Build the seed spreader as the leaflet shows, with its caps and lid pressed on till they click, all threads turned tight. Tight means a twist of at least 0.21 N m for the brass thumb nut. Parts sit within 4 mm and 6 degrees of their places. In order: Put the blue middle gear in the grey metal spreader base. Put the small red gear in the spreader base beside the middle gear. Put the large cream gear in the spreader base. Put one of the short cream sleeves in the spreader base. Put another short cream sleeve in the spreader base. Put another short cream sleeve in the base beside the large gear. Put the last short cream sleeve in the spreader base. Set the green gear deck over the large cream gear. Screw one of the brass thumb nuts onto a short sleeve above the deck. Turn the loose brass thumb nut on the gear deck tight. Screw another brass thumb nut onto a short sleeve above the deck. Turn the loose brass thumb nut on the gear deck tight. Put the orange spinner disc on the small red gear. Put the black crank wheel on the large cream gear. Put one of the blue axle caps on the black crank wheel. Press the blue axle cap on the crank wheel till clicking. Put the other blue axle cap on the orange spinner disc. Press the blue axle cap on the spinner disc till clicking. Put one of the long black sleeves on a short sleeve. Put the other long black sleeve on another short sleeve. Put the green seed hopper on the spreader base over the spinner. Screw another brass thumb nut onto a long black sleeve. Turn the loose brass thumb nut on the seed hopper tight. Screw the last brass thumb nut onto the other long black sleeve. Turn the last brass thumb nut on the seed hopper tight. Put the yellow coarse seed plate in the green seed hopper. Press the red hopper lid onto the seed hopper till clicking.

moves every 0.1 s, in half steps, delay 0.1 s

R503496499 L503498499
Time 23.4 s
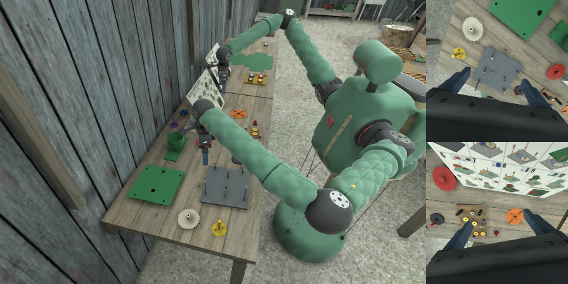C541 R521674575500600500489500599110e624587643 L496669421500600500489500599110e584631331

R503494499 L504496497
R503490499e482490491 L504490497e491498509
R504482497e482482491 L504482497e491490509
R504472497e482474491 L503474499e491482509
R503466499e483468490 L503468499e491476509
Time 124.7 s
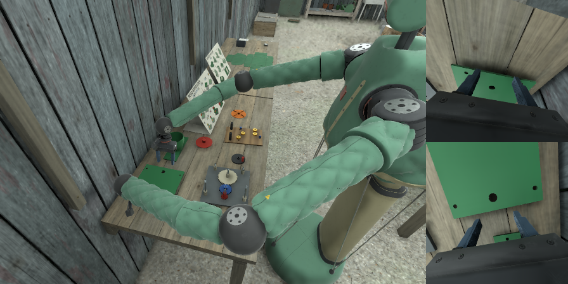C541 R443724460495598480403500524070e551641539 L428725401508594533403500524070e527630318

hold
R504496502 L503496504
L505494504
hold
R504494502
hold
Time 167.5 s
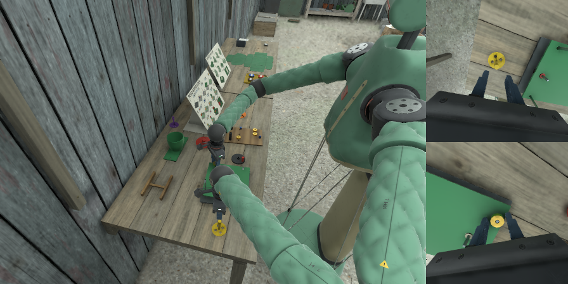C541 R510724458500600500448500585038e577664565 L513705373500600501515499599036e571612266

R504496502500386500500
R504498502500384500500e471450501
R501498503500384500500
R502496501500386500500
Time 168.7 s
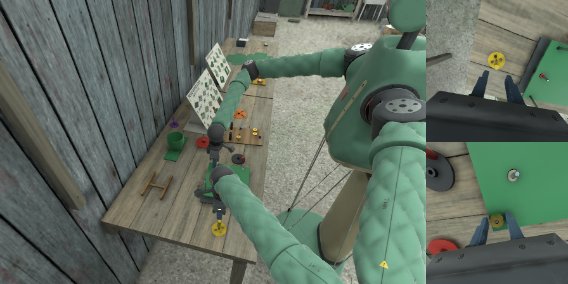C541 R510724458500600500494500400038e564637568 L513705373500600501515499599036e571613266

R502496501500392500462
R502498501498430499500
R502496501498474499500
hold
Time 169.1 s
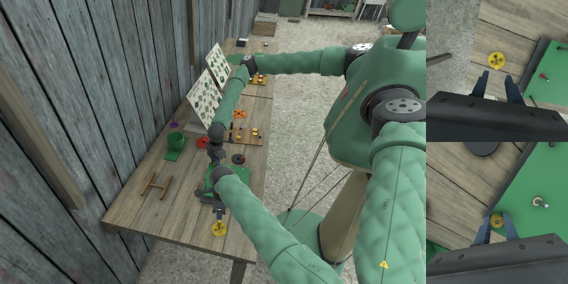C541 R510724458500600500561500421026e561630567 L513705373500600501515499599036e571612266

hold
hold
R502496501500548500500e499512493
R502496501500594500500
R502496501500614500500
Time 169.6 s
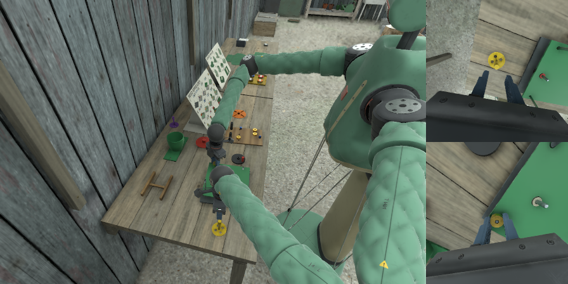C541 R510724458500600500553500415026e562631567 L513705373500600501515499599036e571613266

R502496501500616500500
R502496501499616502500
R502496501499614502500e512542493
R502496501500614500500
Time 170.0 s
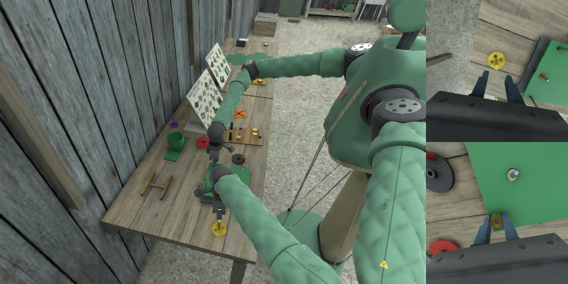C541 R510724458500600500471500404026e565639568 L513705373500600501515499599036e571613266

R502496501500616500500
R502496501500616500500e513542491
R503496499500616500500
R503496499499618502500
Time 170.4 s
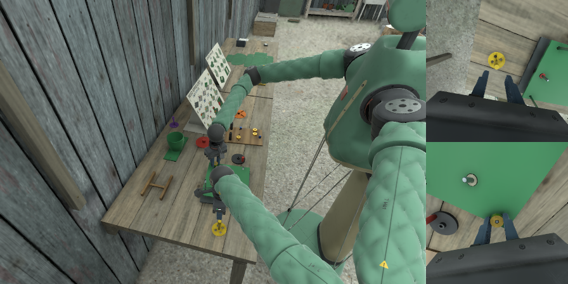C541 R510724458500600500410500457026e569647568 L513705373500600501515499599036e571612266

R503496499499616502500
R504496502498614499500e518546486
R504498502498614499500
R504498502500616500500
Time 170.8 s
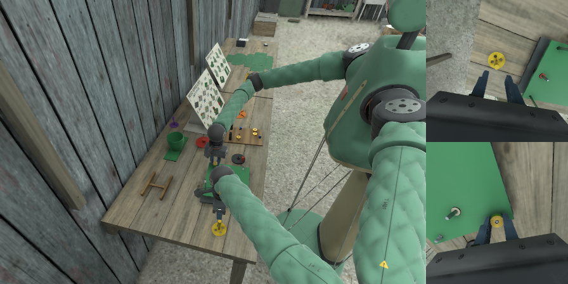C541 R510724458500600500408500540025e573657567 L513705373500600501515499599036e571612266

R504498502500614500500
R503498499500612500500e519550478
R503498499500616500500
R503498499499614502500
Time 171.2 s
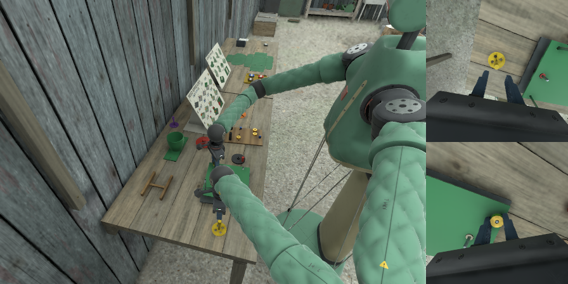C541 R510724458500600500470500595025e578668564 L513705373500600501515499599036e571613266

R503498499499614502500e525552470
R503498499499616502500
R503498499499614502500
R503498499499614502500e525556461
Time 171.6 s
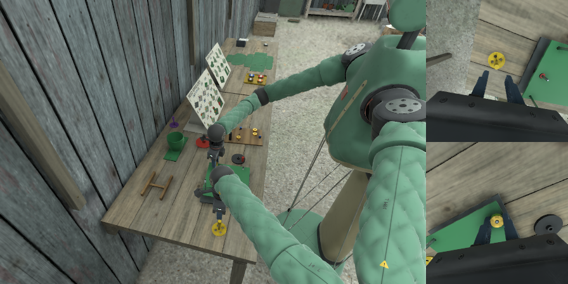C541 R510724458500600501552500586025e585679559 L513704373500600501515499599036e571612266

R503498499497614501500
R503498499497614501500
R503498499499608502500e529552449
R503498499499570502500
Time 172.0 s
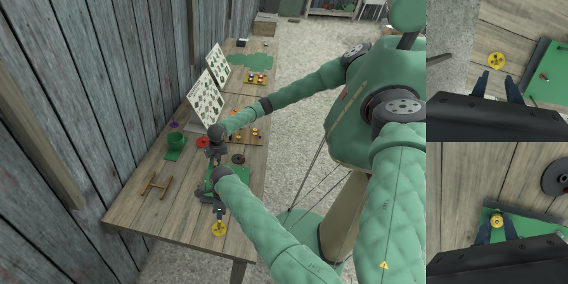C541 R510724458500600500598500520025e592691552 L513705373500600501515499599036e571613266

R503498499499526502500
hold
hold
R503498499499500502513
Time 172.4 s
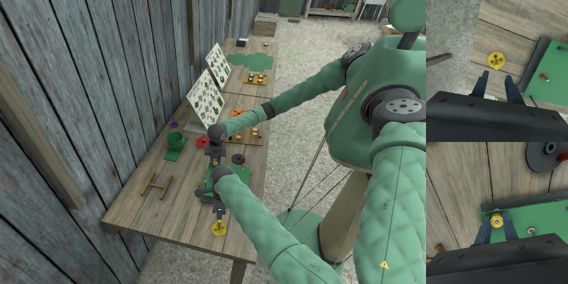C541 R510724458500600500599500489025e595695548 L513705373500600501515499599036e571613266

hold
hold
R502496501
R502496501500492500500
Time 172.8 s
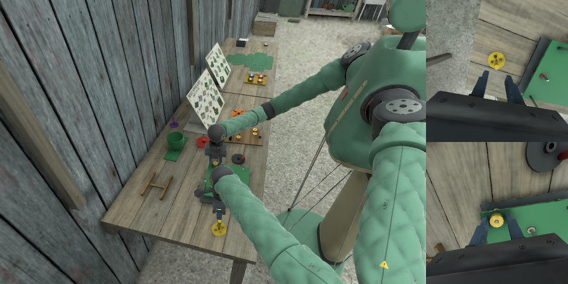C541 R510724458500600500599500489038e595696548 L513705373500600501515499599036e571613266

R502496501500452500500
R502496501500410500500
R501496503500390500500e457438539
R503498504500386500500
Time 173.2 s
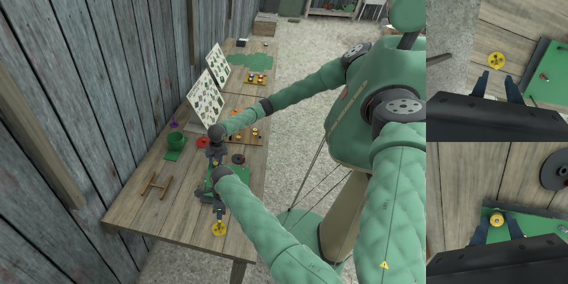C541 R510724458500600500595500532038e592691552 L513705373500600501515499599036e571613266

R501496503500384500500
R502496501498386499500
R502496501498386499500e461442521
R504496502500388500500
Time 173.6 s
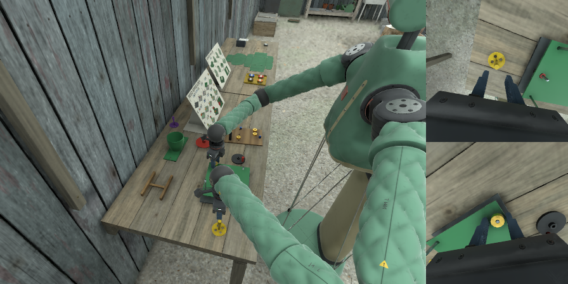C541 R510724458500600500539500592038e584679560 L513705373500600501515499599036e571613266

R502496501500384500500
R503496499500384500500
R502496501500386500500e468448507
R504496502500386500500
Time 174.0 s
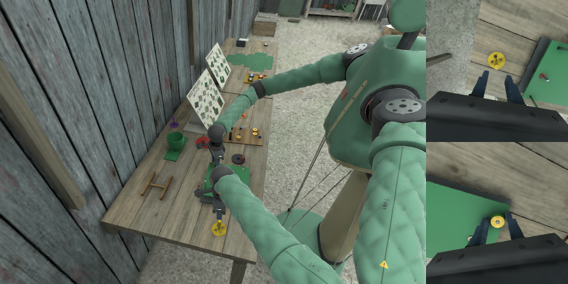C541 R510724458499600500456500590038e578667564 L513705373500600501515499599036e571613266

R503496504500388500500
R503496504500384500500
R502496501501384498500e470452499
R502498501500386500500
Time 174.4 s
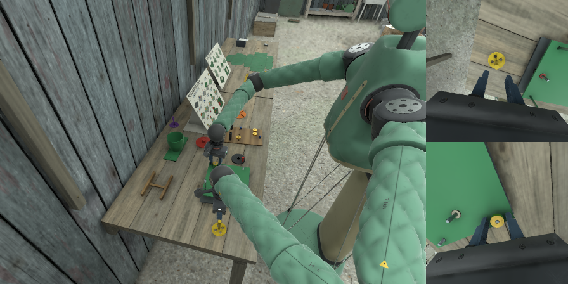C541 R510724458500600500404500528038e573657567 L513705373500600501515499599036e571612266

R502496501500384500500
R504496502500384500500
R502496501500388500500e475458492
R502498501500386500500
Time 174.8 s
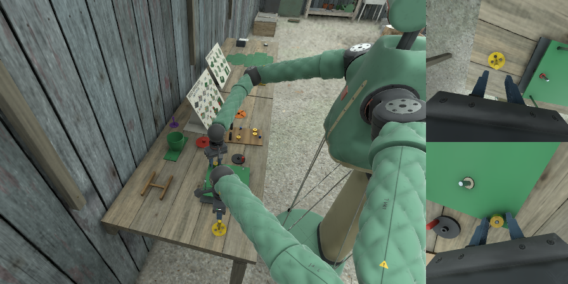C541 R510724458500600500416500446038e568647568 L513705373500600501515499599036e571613266

R502496501500386500500
R502496501500386500500
R504496502500388500500
R502496501500384500500e479464488
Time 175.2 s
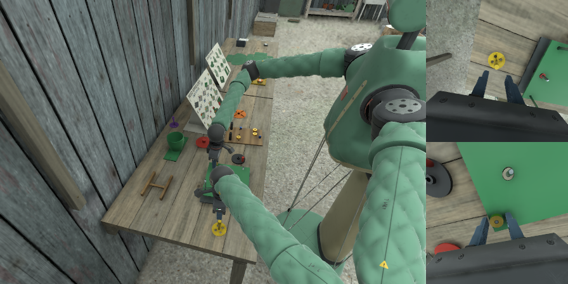C541 R510724458500600500485500401038e565638568 L513705373500600501515499599036e571613266

R502498501500386500500
R502496501500394500462
R504498502500432500500
R502496501500476500500
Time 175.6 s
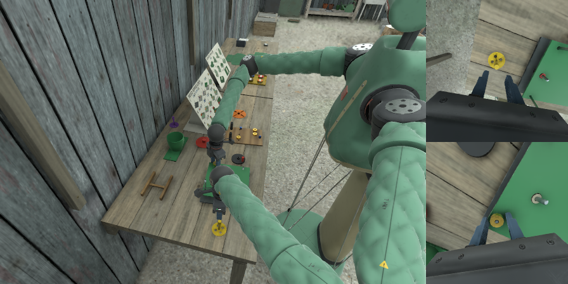C541 R510724458500600500559500419038e561631567 L513705373500600501515499599036e571613266

R504498502
hold
hold
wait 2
R504496500500546500500e501514494
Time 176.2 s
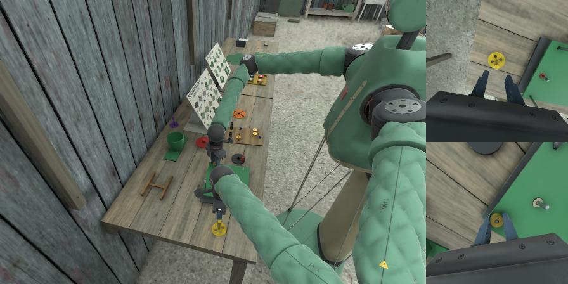C541 R510724458500600500562500422025e561630567 L513705373500600501515499599036e571613266

R504496500498594499500
R504496500498616499500
R504496500500616500500e510540494
R504496500500616500500
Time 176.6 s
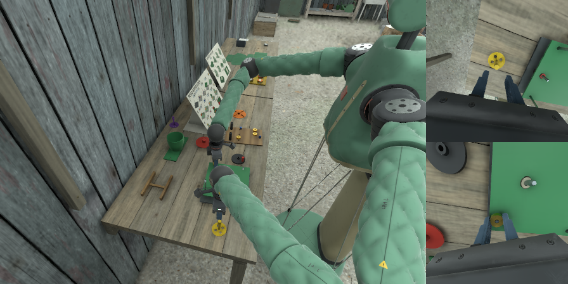C541 R510724458500600500502500400025e563634568 L513705373500600501515499599036e571612266

R503496499500614500500
R503496499499616502500
R503496499499616502500e513544491
R503496499499614502500
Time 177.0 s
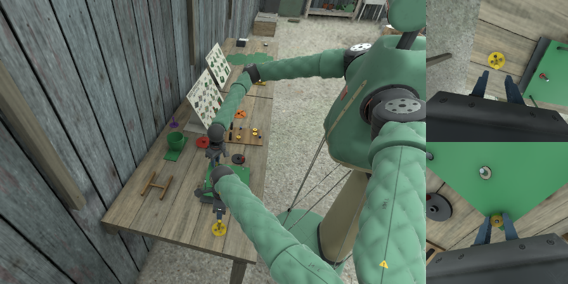C541 R510724458500600501427500431025e567643568 L513705373500600501515499599036e571612266

R504496497497616501500
R504496497499618502500e517548488
R502496496499618502500
R502496496499618502500
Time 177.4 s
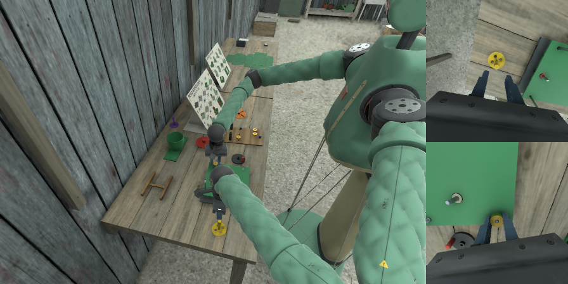C541 R510724458500600501400500508025e571651568 L513705373500600501515499599036e571612266

R501496498499618502500e519550484
R501496498499618502500
R501496498499616502500
R501496498499616502500e522552477
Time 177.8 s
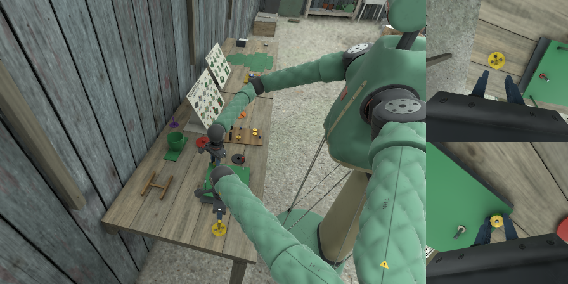C541 R510724458501600501441500580025e575662566 L513705373500600501515499599036e571613266

R501496498499618502500
R501496498499614502500
R501496498499616502500e525554472
R500496500499616502500
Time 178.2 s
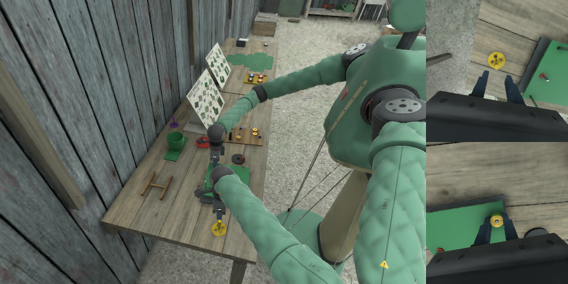C541 R510724458501600500520500598025e581673562 L513705373500600501515499599036e571613266

R502496501501618503500
R502496501501616503500e528556460
R502496501499618502500
R502496501499616502500e530556452
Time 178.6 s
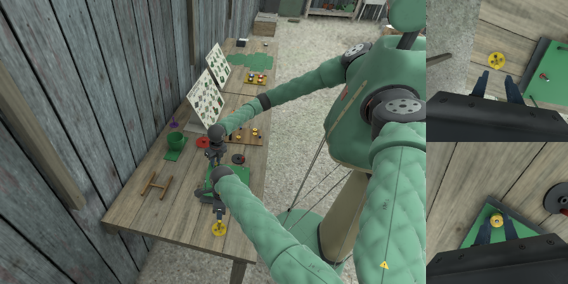C541 R510724458500600500587500549025e588684556 L513705373500600501515499599036e571613266

R502496501499608502500
R502496501499570502500
hold
hold
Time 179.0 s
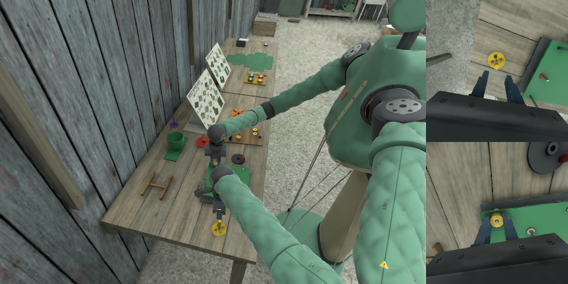C541 R510724458500600500599500489025e594695549 L513705373500600501515499599036e571613266

hold
R502496501499502502513
hold
hold
R502498501500500500500
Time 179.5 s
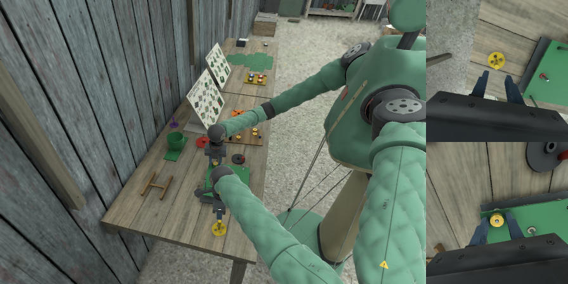C541 R510724458500600500599500488038e595695548 L513705373500600501515499599036e571613266

R502498501500474500500
R502498501500428500500e467458526
R502496501500396500500
R503496504500384500500
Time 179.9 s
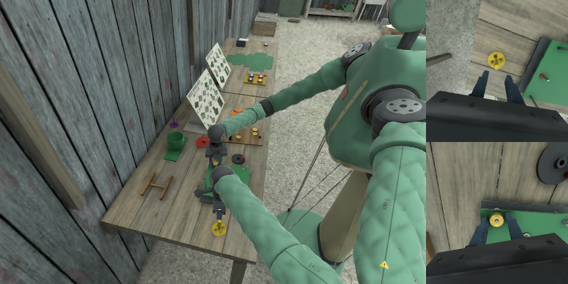C541 R510724458500600501597500523038e592692551 L513705373500600501515499599036e571613266

R504496502498386499500e460442532
R501496503498384499500
R502496501500382500500
R502496501500384500500e465444518
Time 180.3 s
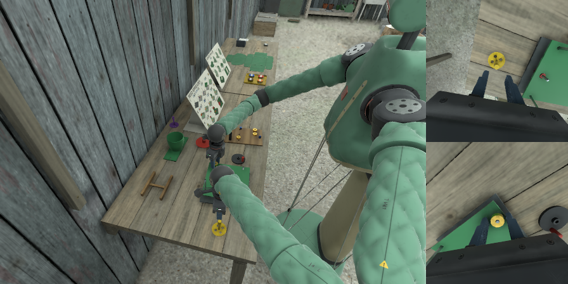C541 R510724458500600500547500588038e585679560 L513705373500600501515499599036e571613266

R501496503500382500500
R501496503500384500500
R504496500498384499500e467448509
R502496501498384499500
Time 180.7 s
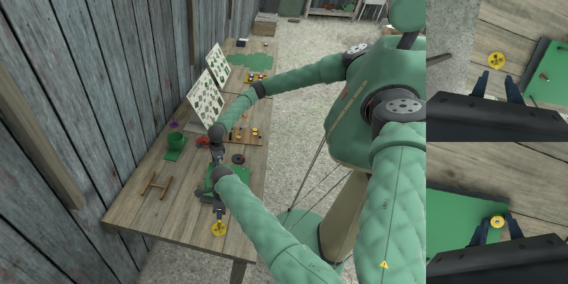C541 R510725458499600500465500594038e579668564 L513705373500600501515499599036e571613266

R502496501500382500500
R504496502500384500500
R504496502500384500500e471452500
R502498501500382500500
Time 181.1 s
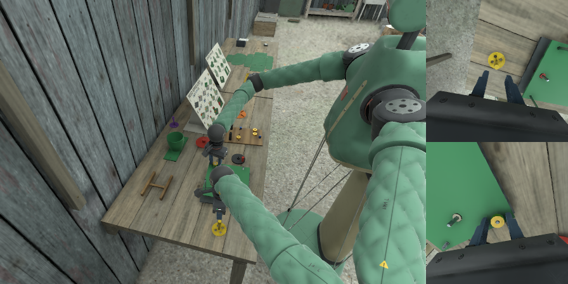C541 R510724458500600500406500534038e573657567 L513705373500600501515499599036e571613266

R502496501500384500500
R504496502500382500500
R504496502500382500500e475458492
R502496501500382500500
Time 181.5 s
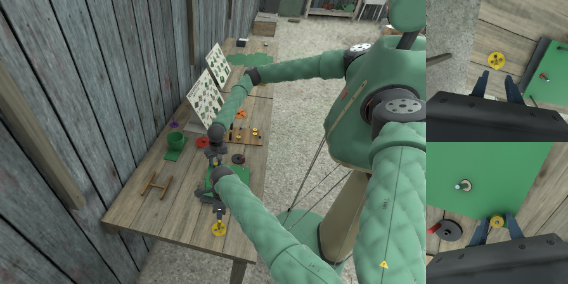C541 R510724458500600500413500451038e569647568 L513705373500600501515499599036e571613266

R502496501500384500500
R502498501500384500500
R502496501500410500462e481470489
R502496501500454500500
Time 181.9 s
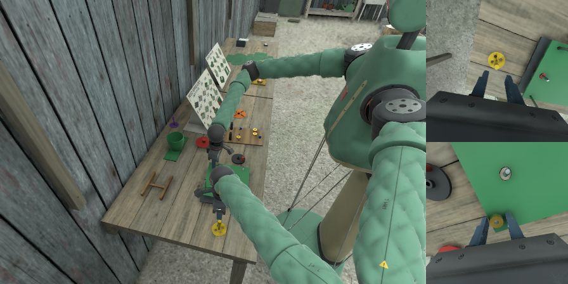C541 R510725458500600500477500403038e565639568 L513705373500600501515499599036e571613266

R504496502500488500500
R504498502
hold
hold
hold
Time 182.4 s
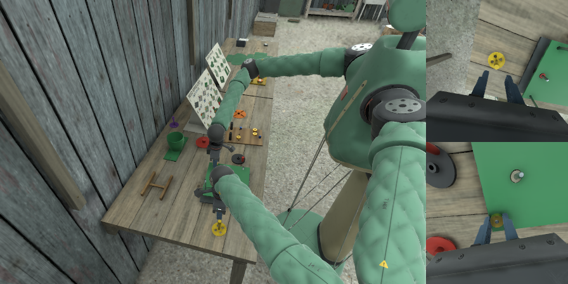C541 R510724458500600501489501401025e563636568 L513705373500600501515499599036e571613266

hold
R503496499499546502500
R503496499499594502500
R503496499499614502500
R503498499499616502500e514542493
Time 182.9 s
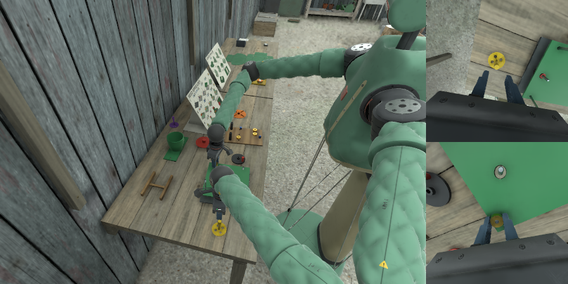C541 R510724458500600501449501414025e565639568 L513705373500600501515499599036e571613266

R503496499499618502500
R503496499499614502500
R503496499499616502500
R503496499499614502500e517546488
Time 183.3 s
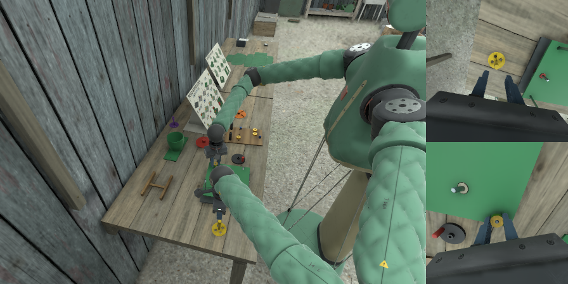C541 R510724458500600501402500481025e569648568 L513705373500600501515499599036e571612266

R503496499499616502500
R503496499499618502500
R503496499499622502500e519552483
R503496499499620502500
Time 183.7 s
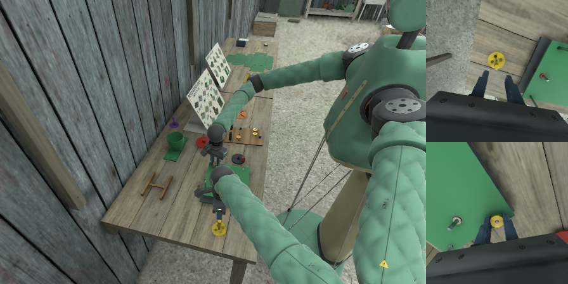C541 R510724458501600500421500562025e574658567 L513705373500600501515499599036e571612266

R503496499499620502500
R503496499499620502500e523554475
R503496499499622502500
R503496499499622502500
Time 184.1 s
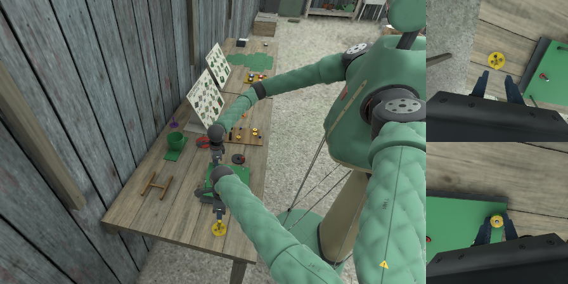C541 R510725458500600500496500600025e579669564 L513705373500600501515499599036e571612266

R503496499499594502500
R503498499500550500500
R501498498500516500492
R500498500
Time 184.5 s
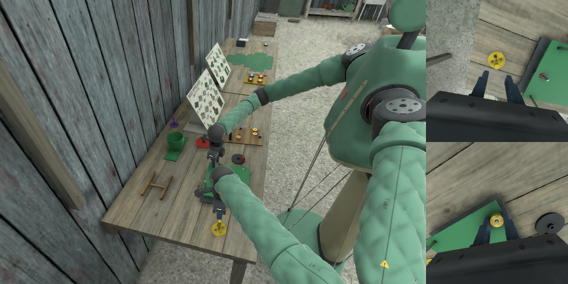C541 R510724458500600501546499589027e584677560 L513704373500600501515499599036e571612266

hold
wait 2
R500498500497504501513
hold
R503494504500502500500e493494497
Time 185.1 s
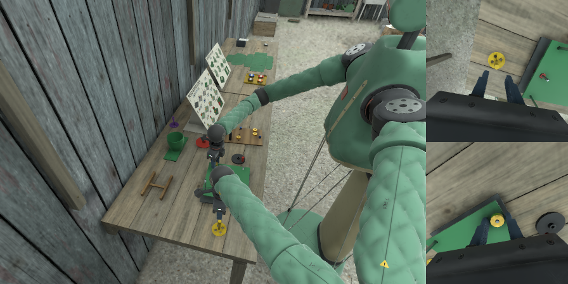C541 R510724458500600500547500589040e584678560 L513705373500600501515499599036e571613266

R505480504
R507464508500496500500
R521456521500484500500
R536458541500470500500
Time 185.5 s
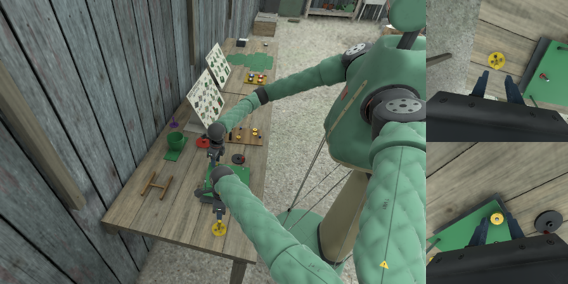C541 R510721458500600500546500589040e583676561 L513705373500600501515499599036e571612266

R555476562500454500500
R566492576500444500500
R572502586500436500500e549462588
R574504586500436500500e553458588
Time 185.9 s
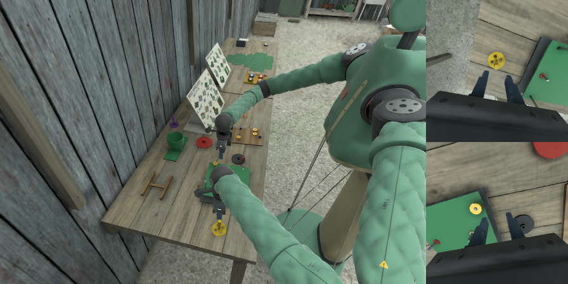C541 R520716470500600500517500599040e590670576 L513705373500600501515499599036e571612266

R573504584500436500500e558458583
R573504584501434498500e562456579
R573506584501436498500e565456573
R573506584501438498500
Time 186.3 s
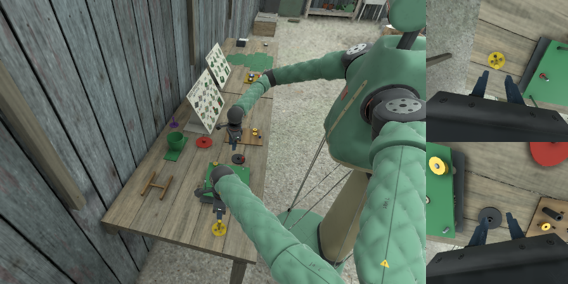C541 R536717488499600500469500595040e603661595 L513704373500600501515499599036e571613266

R573506584501438498500
R572506586498436499500
R574506586498434499500
R575506585500434500500
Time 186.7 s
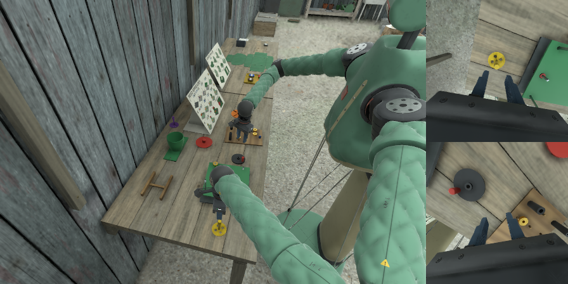C541 R551719506500600500430500571040e621651610 L513705373500600501515499599036e571613266

R573506584500436500500
R568506579501440498500e579446544
R564504575501444498500e573446537
R554506563500452500500e564456528
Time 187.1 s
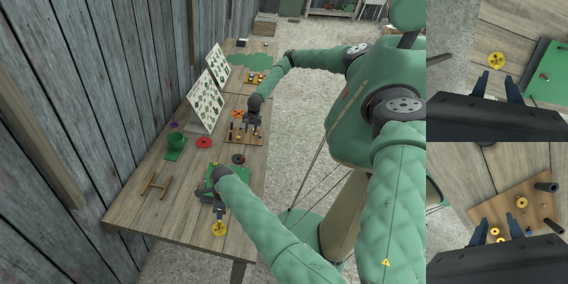C541 R566721523500600500405500531040e640639622 L513704373500600501515499599036e571613266

R542516547500464500500
R527522531500476500500
R513520515500488500500
R505516504
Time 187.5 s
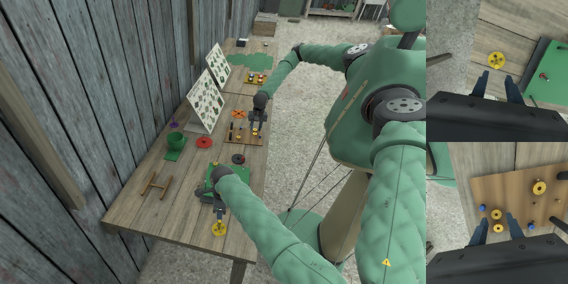C541 R575724534500600500400500504040e652632627 L513704373500600501515499599036e571613266

hold
hold
hold
hold
